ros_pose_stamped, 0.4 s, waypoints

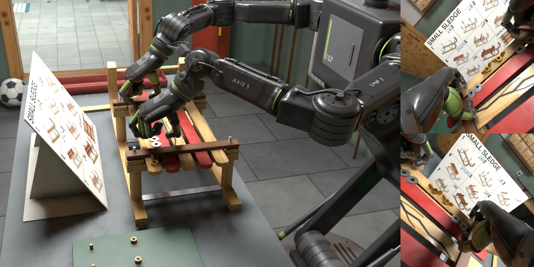R 630 -100 159, -1 -1 -100, 98 18 -1, 26, tips 17 20 106, 16 77 107, 7 44 74, -10 40 64, -22 39 57. L 629 107 159, 0 0 -100, -99 16 0, 28, tips 16 -17 106, 16 -77 107, 6 -44 73, -10 -41 64, -21 -39 59. Base. Camera 791 1019 703, -25 -83 -49, -96 26 4
right_pose: {position: {x: 0.6301, y: -0.1005, z: 0.1589}, orientation: {x: 0.641, y: 0.768, z: -0.007, w: 0.001}}
right_gripper: {position: 0.0257}
right_thumb: {thumb_x: 0.0166, thumb_y: 0.0197, thumb_z: 0.1062}
right_index: {index_x: 0.0160, index_y: 0.0772, index_z: 0.1073}
right_middle: {middle_x: 0.0066, middle_y: 0.0436, middle_z: 0.0735}
right_ring: {ring_x: -0.0099, ring_y: 0.0400, ring_z: 0.0636}
right_little: {little_x: -0.0216, little_y: 0.0390, little_z: 0.0572}
left_pose: {position: {x: 0.6289, y: 0.1072, z: 0.1593}, orientation: {x: 0.647, y: -0.763, z: 0.001, w: 0.002}}
left_gripper: {position: 0.0280}
left_thumb: {thumb_x: 0.0162, thumb_y: -0.0174, thumb_z: 0.1064}
left_index: {index_x: 0.0160, index_y: -0.0769, index_z: 0.1074}
left_middle: {middle_x: 0.0061, middle_y: -0.0440, middle_z: 0.0734}
left_ring: {ring_x: -0.0097, ring_y: -0.0412, ring_z: 0.0640}
left_little: {little_x: -0.0209, little_y: -0.0387, little_z: 0.0585}
base: {forward: 0.0000, left: 0.0000, turn_left: 0.000}

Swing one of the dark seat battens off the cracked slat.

right_pose: {position: {x: 0.6193, y: -0.1066, z: 0.1761}, orientation: {x: 0.539, y: 0.842, z: -0.006, w: 0.002}}
right_gripper: {position: 0.0233}
right_thumb: {thumb_x: 0.0159, thumb_y: 0.0207, thumb_z: 0.1064}
right_index: {index_x: 0.0160, index_y: 0.0736, index_z: 0.1072}
right_middle: {middle_x: 0.0066, middle_y: 0.0436, middle_z: 0.0732}
right_ring: {ring_x: -0.0099, ring_y: 0.0395, ring_z: 0.0649}
right_little: {little_x: -0.0206, little_y: 0.0390, little_z: 0.0592}
left_pose: {position: {x: 0.6184, y: 0.1137, z: 0.1761}, orientation: {x: 0.546, y: -0.838, z: 0.000, w: 0.002}}
left_gripper: {position: 0.0236}
left_thumb: {thumb_x: 0.0172, thumb_y: -0.0204, thumb_z: 0.1064}
left_index: {index_x: 0.0163, index_y: -0.0730, index_z: 0.1074}
left_middle: {middle_x: 0.0061, middle_y: -0.0441, middle_z: 0.0734}
left_ring: {ring_x: -0.0097, ring_y: -0.0403, ring_z: 0.0655}
left_little: {little_x: -0.0206, little_y: -0.0392, little_z: 0.0597}
base: {forward: -0.0002, left: -0.0003, turn_left: 0.000}
